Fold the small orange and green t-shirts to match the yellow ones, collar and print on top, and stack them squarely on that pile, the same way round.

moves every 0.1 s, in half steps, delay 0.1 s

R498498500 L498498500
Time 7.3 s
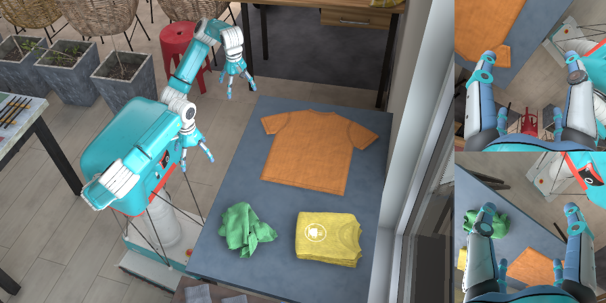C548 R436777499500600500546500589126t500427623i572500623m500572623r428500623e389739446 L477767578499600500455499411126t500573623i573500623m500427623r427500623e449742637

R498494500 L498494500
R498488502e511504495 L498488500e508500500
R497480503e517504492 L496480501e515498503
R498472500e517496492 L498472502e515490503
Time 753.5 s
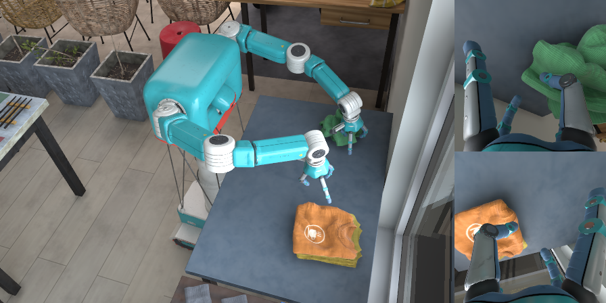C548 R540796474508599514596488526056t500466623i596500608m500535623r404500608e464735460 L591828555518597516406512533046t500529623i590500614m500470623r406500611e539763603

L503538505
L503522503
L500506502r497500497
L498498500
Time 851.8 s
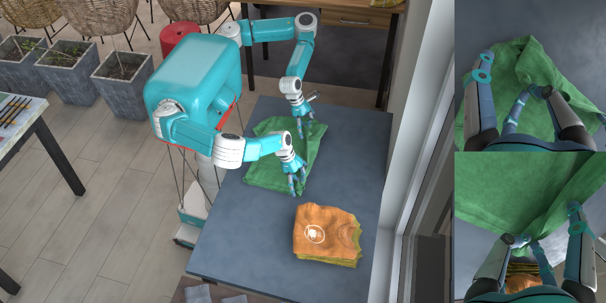C548 R529829502533594489585465461000t500493622i576500622m500506625r425500622e471738465 L547825573533594489584465459000t500503623i575500622m500491622r424500622e551754643

Re499506496 L491506503
R496500501 L496500501500498500500
R498498501 L498498501
hold
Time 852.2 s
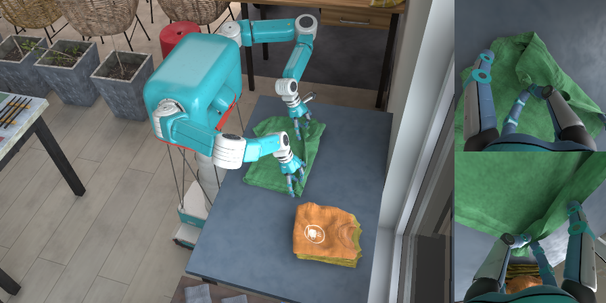C548 R528830502535593488585464461000t500493622i576500622m500506625r425500622e471738465 L545827573535593488585463462000t500503623i575500622m500491622r424500622e551755643

hold
R496500501499500496500 L494504502499500496500
R492504503497498491500 L489510506497500492500
R489508504496498489500 L487514507496500489500e499510492
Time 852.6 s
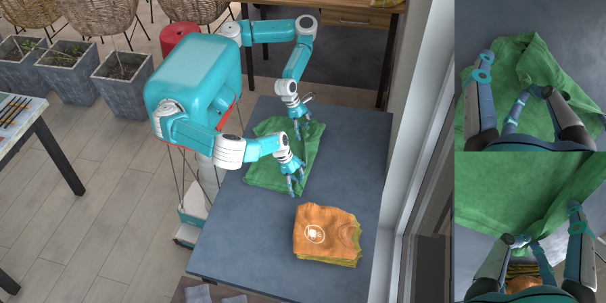C548 R528831503536592488584462462000t500493622i576500622m500506625r425500622e471739465 L544828574537592488584462462000t500503623i575500622m500491622r424500622e551756643

R489508504496500489500 L485512505496500489500
R491508503497500491500 L487512505497500491500t500469472
R491506505497500492500 L489512506497500492500
R495502504498500494500 L493506505498500494500
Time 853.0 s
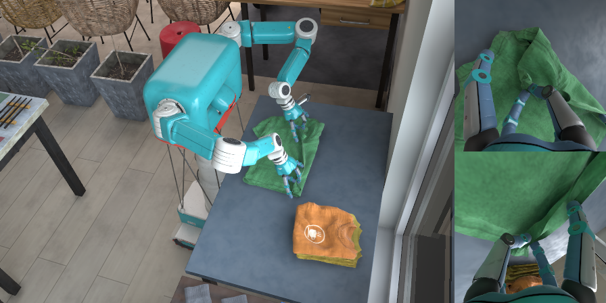C548 R526833503543589486581455464000t500493622i576500622m500506625r425500622e470742464 L542832575543589486581455463000t500503623i575500622m500491622r424500622e551758642

hold
hold
L498498501
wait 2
Rt500526479i502500499m500461458r498500499 Lt500473476i502500499m500535468r498500499
Rt500511491i510500495m500478480r491500495 Lt500489489i509500495m500520486r490500495
Rt500493499i513500492m500505495r483500490 Lt500510498i515500492m500497499r483500490
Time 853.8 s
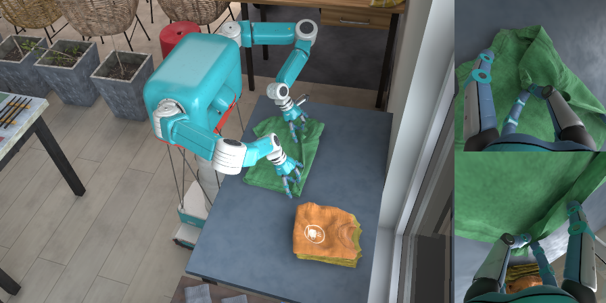C548 R526834504545588485581453464000t500493622i576500622m500506625r425500622e470743463 L541832575545588485580453463000t500503623i575500622m500491622r424500622e551760641

Rt500485501i517500488m500515498 Lt500518500i516500490m500487502r485500490
Rt500483503m500517500r489500493 Lt500518501i513500491m500483503r488500491
Ri509500493m500515502r493500495 Lt500512501i505500495m500487503
Rt500497501m500506501r495500496 Lt500503500i503500497m500495501
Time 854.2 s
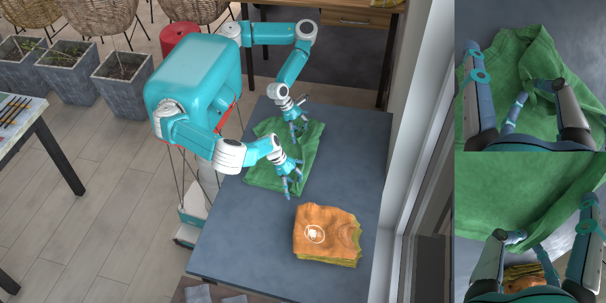C548 R526834504545588485581453464022t500481622i592500612m500516622r409500612e470743463 L541832575545588485580453463023t500519623i591500613m500483622r408500612e551760641

Li503500497
Rt500502500
hold
R496498501 L496498501
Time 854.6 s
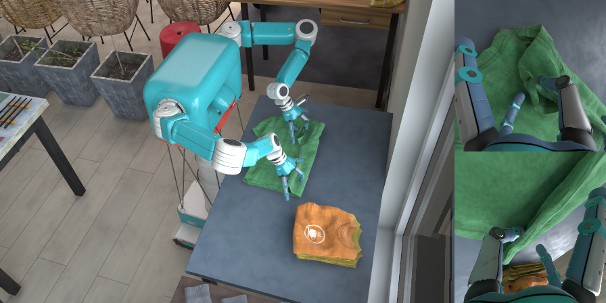C548 R526834504545588485581453464031t500478623i596500608m500522623r404500609e470743463 L541832575545588485580453463031t500522623i595500609m500478623r404500609e551760641

R492496503 L492498503
R485496505 L486500507
R479496507 L478500510498500501500
R474498509e501496502 L474498511
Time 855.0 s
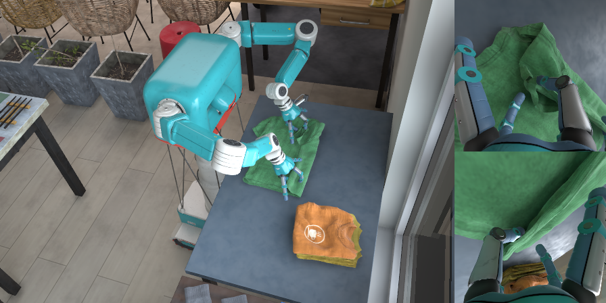C548 R524833504545588485581453464030t500478623i596500608m500522623r404500609e470743463 L540832576545588485580453463031t500522623i596500609m500478623r404500609e551760641

R470498513e501500502 L470498513
R469498515e500502500 L469498515
R469498513 L471498514
R474494511501502502500 L476494511501500502500
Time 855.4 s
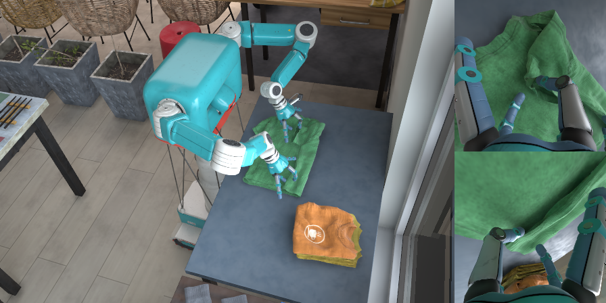C548 R518834507545588485581453464030t500478623i596500608m500522623r404500609e470743463 L534833578545588484580453464031t500522623i596500609m500478623r404500609e551762641

R476494511501502504500 L476496511502500506500
R478490510502500506500 L478490510505500507500
R479484507503500508500 L482484509505500507500e501486496
R482476509503500509500 L483476506503500508500e502478499
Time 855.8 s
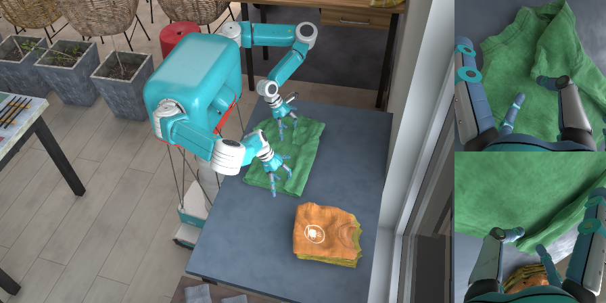C548 R513833509542589486581455463030t500478623i596500608m500522623r404500609e469742463 L529832580542590486582456463031t500522623i596500609m500478623r404500609e551762641

R482470509501500510500 L484470508503500509500
R484468508501500510500 L486466507503500509500
R487466505503500508500 L489466506503500508500
R491470503502500506500 L491470505502500506500
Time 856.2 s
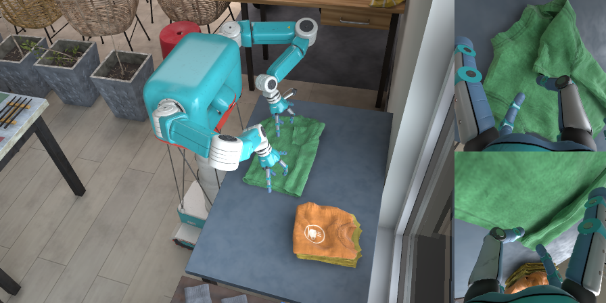C548 R510827511536592487584462462030t500478623i596500608m500522623r404500609e468737463 L526827582536593488585462462031t500522623i596500609m500478623r404500609e551757641

R492476503502500506500 L494476502501500504500
R495486504 L498484501501500504500
R498492501 L498492501
hold
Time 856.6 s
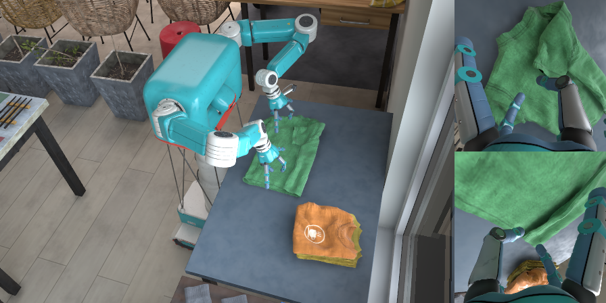C548 R508823511532594489586466461030t500478623i596500608m500522623r404500609e466733462 L524822582532594489586466462031t500522623i596500609m500478623r404500609e551754643

hold
hold
hold
R491496503501500502500t500496500m500504500 L490496501501496502500t500504500m500496500
R480494509502500506500t500495500 L478494504500492506500t500505500
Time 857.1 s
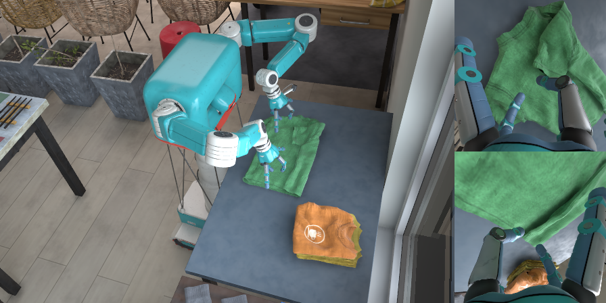C548 R508823511532594489586466461031t500478623i596500608m500522623r404500609e466733462 L524822582532594489586466462031t500522623i596500609m500478623r404500609e551754643

R467492514503500509500m500504500e499486504 L463490504500486511500m500496500
R459492515505500513500 L455490505500482513500
R455492516505498515500 L450490507502480516500
R455494516505498515500 L449492505500478517500
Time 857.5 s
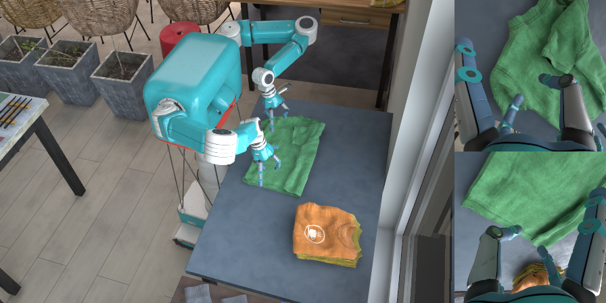C548 R501822514525597492588474461039t500473623i596500608m500526623r404500609e466730463 L516821583525596492592474472040t500527623i596500609m500474623r404500609e551755640

R457496517505500515500 L453494504500476517500e498512482
R459498517505500515500 L455496503502476516500e496512478
R460500514505500513500 L456500503501476515500e497514480
R462504511505500513500 L458502502502476512500
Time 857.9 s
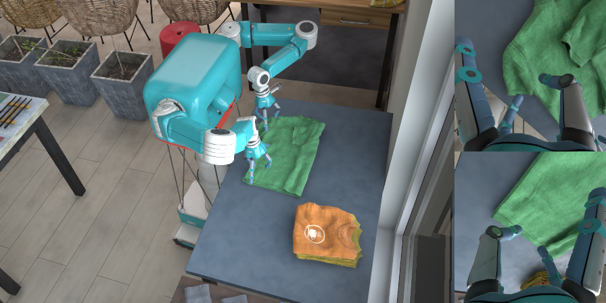C548 R491821517514599496591485460040t500473623i596500608m500527623r404500609e465730462 L506820584514599496598486489040t500527623i596500609m500473623r404500609e550758636

R463508511502500512500 L460504501502476512500
R466510512502500512500 L462506501502474512500
R468512511504500511500 L466510499502474512500
R474514509503500509500 L470512500501478510500
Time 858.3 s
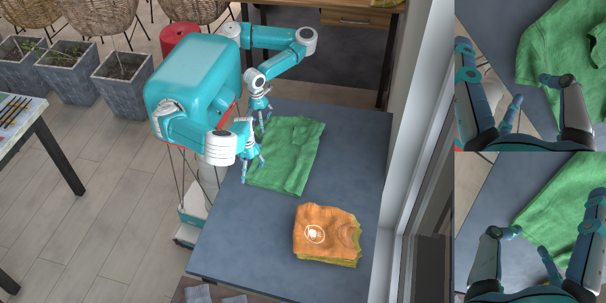C548 R484824520505600498592495460040t500473623i596500608m500527623r404500609e465731462 L498822584506600499600494508040t500527623i596500609m500473623r404500609e549762631

R479512505503500508500 L476508498501482508500
R485508505502500506500 L485506499500488506500
hold
L496498501500498500500
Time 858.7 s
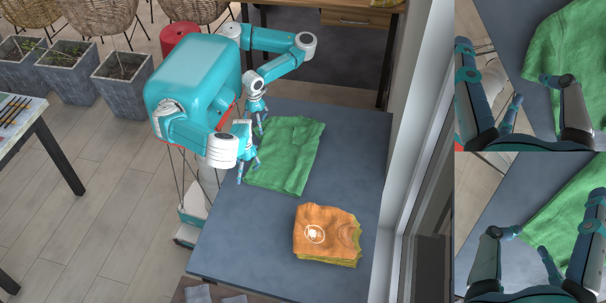C548 R480826521500600500592500460040t500473623i596500608m500527623r404500609e466734462 L493824584500600500598500519040t500527623i596500609m500473623r404500609e549767629

L498498501
hold
hold
hold
R498506501 L498508501
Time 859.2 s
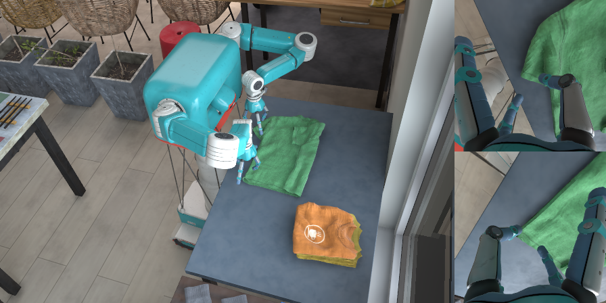C548 R480826521500600500592500460040t500473623i596500608m500527623r404500609e466734462 L493824584500600500598500520040t500527623i596500609m500473623r404500609e548767629

R498516501 L497518499500498500500
R498522501e510516505 L496528499500496500500
R498526501e510520503 L495532498500496500500
R498528501e509526501 L496534499500496500500
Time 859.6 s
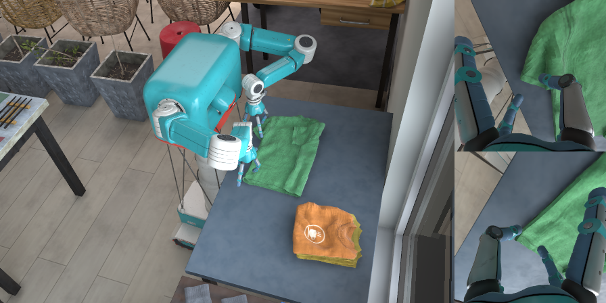C548 R480830521500600500592500460040t500473623i596500608m500527623r404500609e468736462 L493829583500600500598500521040t500527623i596500609m500473623r404500609e548770629

R498528501e509526501 L496534499501496502500
R498524501e510518505 L495530498
R498520501500502500500e508516506 L496524499500498500500
R498510501e502514499 L498512501
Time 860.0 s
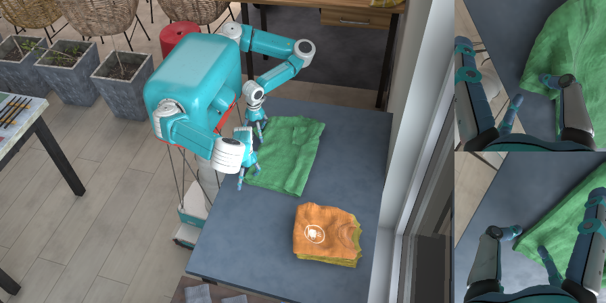C548 R480837521500600500592500460040t500473623i596500608m500527623r404500609e470741463 L492836583499600500597500523040t500527623i596500609m500473623r404500609e547776630

Re499508496
hold
hold
hold
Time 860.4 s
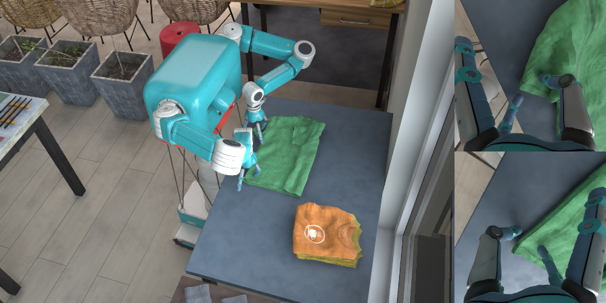C548 R479838521500600500591500459040t500473623i596500608m500527623r404500609e470743463 L492838583500600500597500524040t500527623i596500609m500473623r404500609e546777629

R500500500 L498500501
R500502500 L498502501
R498502501 L498502501
R498502501 L498502501
R498502501 L500504500
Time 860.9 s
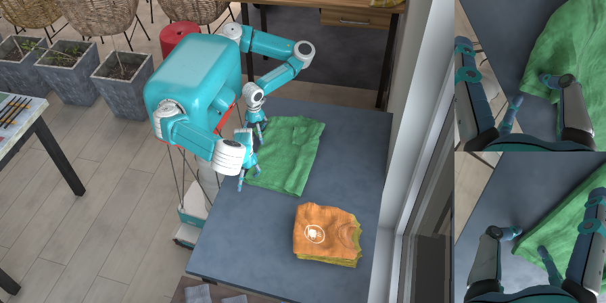C548 R480838521500600500591500459040t500473623i596500608m500527623r404500609e470743463 L492838583500600500597500524040t500527623i596500609m500473623r404500609e546778629

R498502501 L500504500
R498504501 L498504501
Rm500501501
R498502501
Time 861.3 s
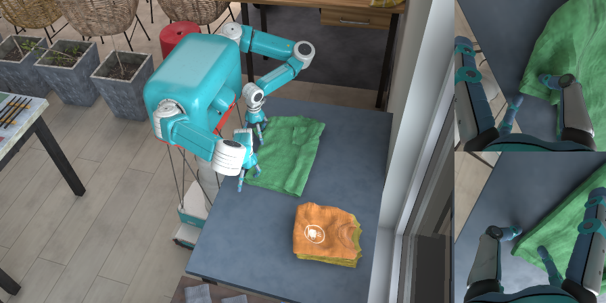C548 R480839521500600500591500459039t500473623i596500608m500526622r404500609e470744463 L492839583500600500597500524040t500526622i596500609m500473623r404500609e546778629

Lt500500501
L498502501
Lt500501502
Rm500502502
hold
Rt500505500m500498502 Lt500496501m500505500
R498502501m500496501 L498502501t500495500m500506500
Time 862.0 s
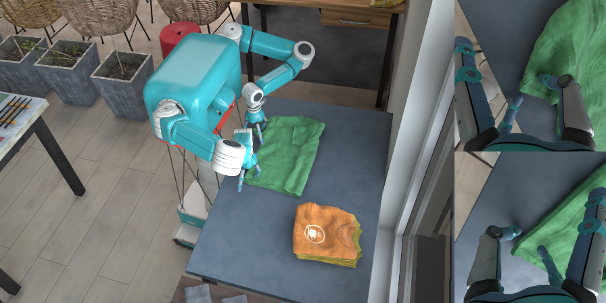C548 R480839521501600500591499459039t500473623i596500608m500526623r404500609e470744463 L492839583501600500597499524039t500526623i596500609m500473623r404500609e546778629

R498502501t500506500 L500502500t500496500
R498502501t500506500m500495500 Lt500501500m500506500
R500502500t500505500m500495500 Lt500502500m500506500
Rt500505500 Lm500506500
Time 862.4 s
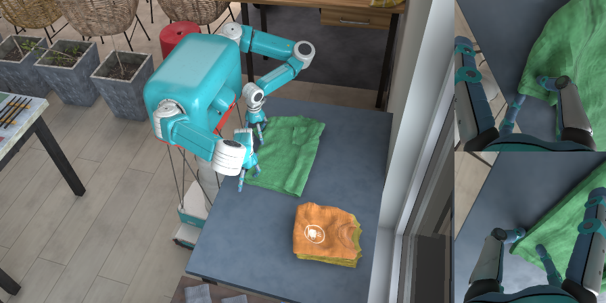C548 R480838521501600500591499459027t500481623i596500608m500521623r404500609e470744463 L492839583500600500597499524029t500522623i596500609m500480624r404500609e546778629

R500502500t500505500m500496501 L501502502m500506499
R500502500t500505500m500496501 Lm500506499
R500502500t500506500m500496501 L503502501m500506500
R500502500t500506500m500496501 Lm500505500
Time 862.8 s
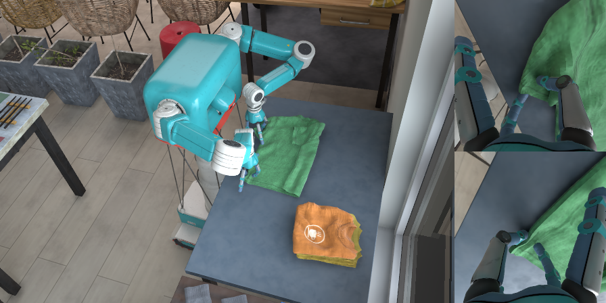C548 R481838521500600500591499459016t500487624i596500608m500516623r404500609e470743463 L493839583500600500597500524022t500522622i596500609m500487623r404500609e546778630

R500502500t500506500m500496501 Lm500505500
Rt500506499m500496500 Lm500506500
Rt500506499m500496500 L500502500m500505500
Rt500506499m500496500 Lm500506500
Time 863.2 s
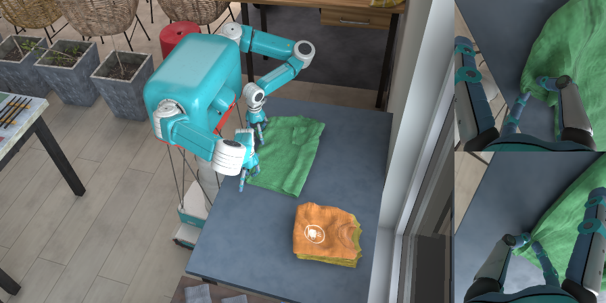C548 R481838521500600500591500459005t500493624i596500608m500511623r404500609e470743463 L493839583500600500597500524015t500521622i596500609m500492624r404500609e546778630

Rt500506500m500501501 Lm500507502
Rt500507499 Lm500507501
R499504498t500508495i499500501m500490495 Lt500495498m500512495
Rt500520485i496500504m500472482r502500502 Lt500481491i497500503m500526478r502500502
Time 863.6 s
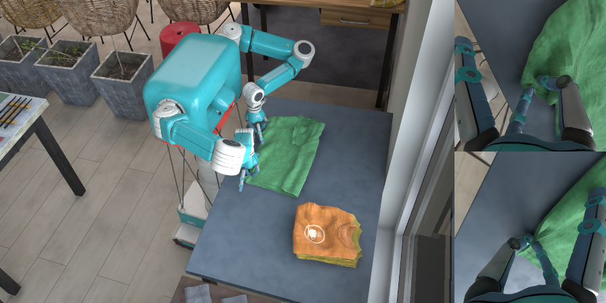C548 R481838521500600500591500459002t500497625i596500608m500512623r404500609e470743463 L492838583500600500597500524010t500523623i596500609m500499626r404500609e546778630

Rt500529474i495500504m500461465r505500504 Lt500471483i495500504m500536460r505500504
Rt500531470i495500504m500460460r507500505 Lt500471481i495500504m500539456r507500505
Rt500531471i495500504r506500505 Li495500504m500539457r506500504
Ri495500504m500460461r505500504 Lt500474482i495500504r505500504
